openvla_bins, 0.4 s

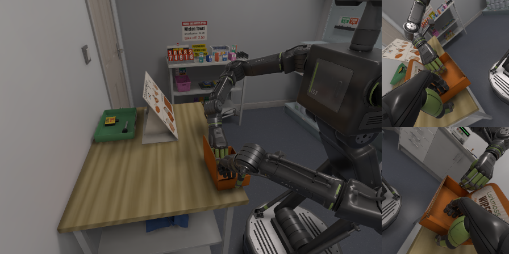R 130 135 920, 1 87 50, 16 49 -86, 58, tips 15 10 124, 21 85 125, 4 83 125, -12 84 121, -28 86 109. L 155 186 743, 1 83 55, 18 54 -82, 32, tips 15 -23 125, 21 -69 126, 4 -71 126, -13 -71 122, -27 -73 109. Base. Camera 1433, -2 -85 -52

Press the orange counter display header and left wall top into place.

114 124 122 128 128 128 149 128 128 128 128 127 128 128 128 128 128 128 128 128 128 128 119 124 124 128 128 128 105 128 128 128 128 128 128 128 127 128 128 128 128 128 128 128 128 128 128
